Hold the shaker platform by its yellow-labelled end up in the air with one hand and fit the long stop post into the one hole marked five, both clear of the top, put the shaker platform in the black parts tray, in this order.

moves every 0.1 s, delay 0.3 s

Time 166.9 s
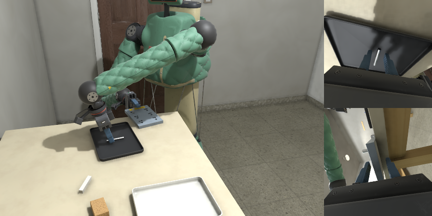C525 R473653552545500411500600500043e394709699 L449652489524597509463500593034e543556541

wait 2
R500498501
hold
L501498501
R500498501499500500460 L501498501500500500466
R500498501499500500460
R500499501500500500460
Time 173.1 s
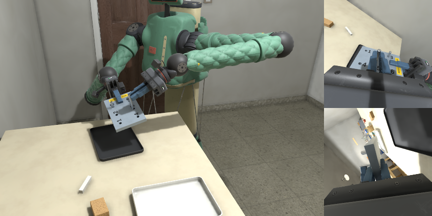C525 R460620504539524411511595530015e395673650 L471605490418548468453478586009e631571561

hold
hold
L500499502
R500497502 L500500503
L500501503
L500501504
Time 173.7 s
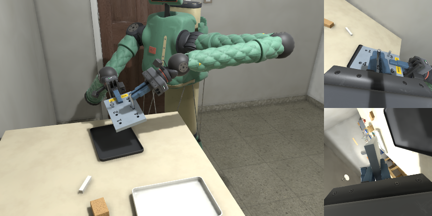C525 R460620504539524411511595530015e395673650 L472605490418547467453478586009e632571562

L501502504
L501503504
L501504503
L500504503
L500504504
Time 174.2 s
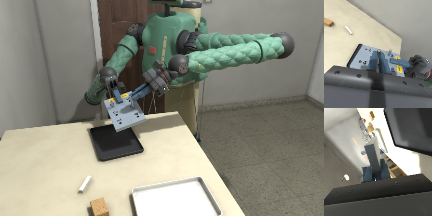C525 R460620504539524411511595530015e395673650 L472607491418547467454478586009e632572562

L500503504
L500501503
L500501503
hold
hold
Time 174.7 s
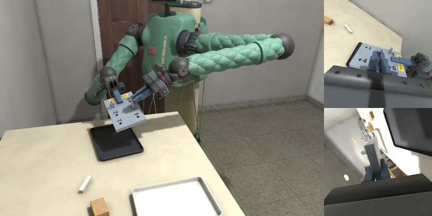C525 R460620504539524411510595531015e394673650 L472609491418546467454478586009e632573562

hold
L500500503500500499526
hold
hold
hold
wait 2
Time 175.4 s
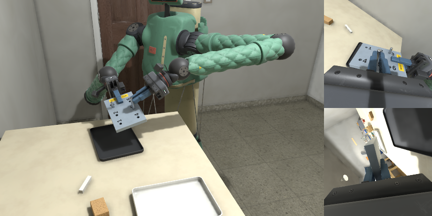C525 R460619504539524411511595530015e394673650 L473610492418546467453478586034e633573562

hold
hold
L505491503
L512483505
L520474507e514512508
R500498501 L525471507e516514510
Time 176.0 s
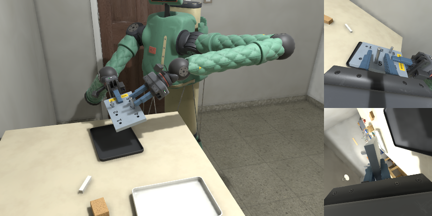C525 R460620504539524411511595530015e395673650 L474608492418547467453478586035e633573563

R495502496500500504500 L530479502e517517511
R489508489500499508500 L533490498
R483514482500498513500 L532497495
R481520480500497515500e489479492 L527498496
R484525485500498512500e494489496 L520497498
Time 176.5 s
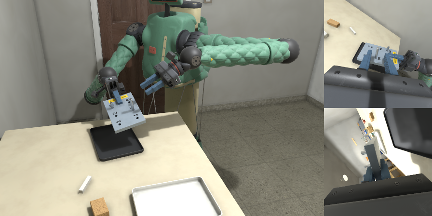C525 R458622501538527411505595531015e392670649 L487599493418547467453478586035e644582570

R490530492500499508500e500501501 L515498500
R496527499 L507498501
R499519501
R500511502 L500498502
R501506501 L500498502
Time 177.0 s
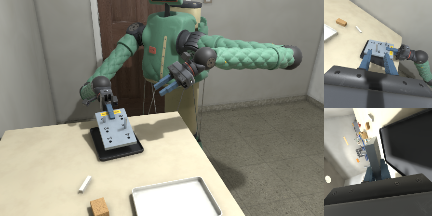C525 R451636494535535413486594532015e388666650 L497599491418547467453478586035e649589574

hold
hold
R500497502
hold
R500498502499500500529
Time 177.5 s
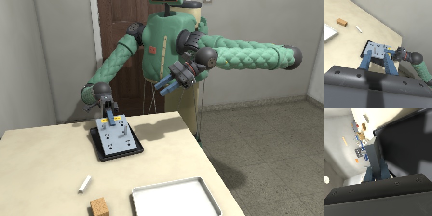C525 R452640494535535413487594532015e389668651 L497599491418547467453478586035e649589574

R500499501
hold
hold
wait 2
R500498502
hold
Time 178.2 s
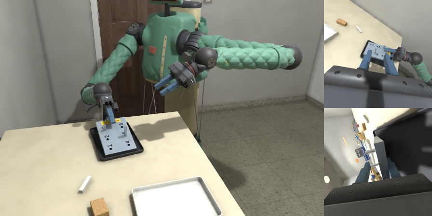C525 R452641494535534413487594531044e389669651 L497599491418547467453478586035e649589574

hold
R499500503503500501500
R498501505506500503500
R497502507510500504500
R497503509512500505500
R497504509513500505500
R496505509513500505500
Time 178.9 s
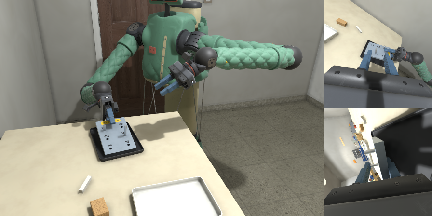C525 R451642495534542416484591539044e387666650 L497599491418547467453478586035e649589574

R497504509513500505500
R496504510513500505500
R496503510513500505500e503483487
R496504510513500506500
R497504509513499506500
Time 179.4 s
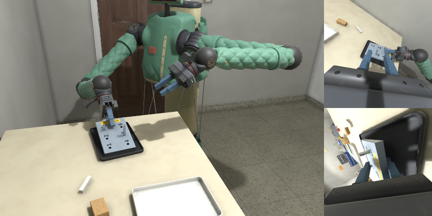C525 R449646500529564429476576560044e384656646 L497599491418547467453478586035e649589574

R497503509513500505500
R497501508510500504500
R498500507507500503500
R498499507504500502500
R498499508
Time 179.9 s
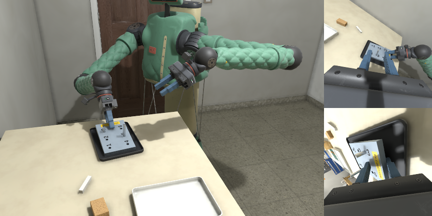C525 R448648504523580444470560574044e384648642 L497599491418547467453478586035e649589574

R496499510
R496496511
R496488511
R496479511
R494468514e496491499
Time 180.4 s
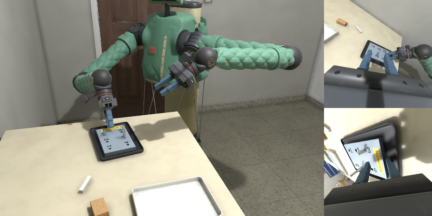C525 R446648507522581446469558575044e381647643 L497599491418547467453478586035e649589574

R493461518e494488499
R492457521e491486501
R491458522e490484501
R491463521e491485501
R493468518e493488501
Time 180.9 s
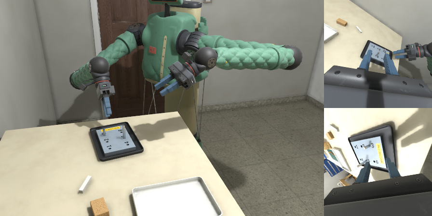C525 R443633515522581446469558575044e376642645 L497599491418547467453478586035e649589574

R495476514
R496483510
R498490505
hold
hold
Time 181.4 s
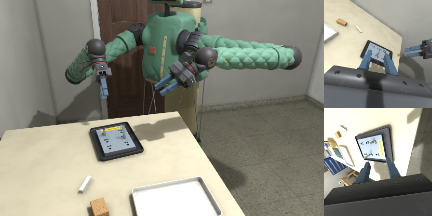C525 R440618523522581446469558575044e371636647 L497599491418547467453478586035e649589574

hold
hold
hold
hold
hold
